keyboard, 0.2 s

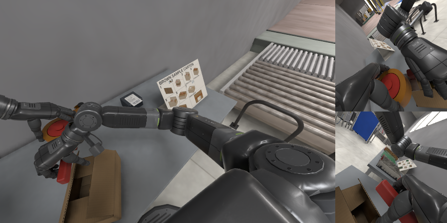R -343 441 149, -28 95 -15, -71 -31 -63, 64, tips 28 -29 115, 20 49 123, 4 50 122, -12 50 118, -32 52 107. L -382 391 278, 0 100 0, -80 0 -60, 96, tips 15 11 123, 21 -108 123, 4 -106 125, -13 -103 122, -27 -99 105. Base. Head -32 46. Camera 701, 0 72 69, 100 0 0

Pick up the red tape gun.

R> d1 f19 w1 x1 L> x8
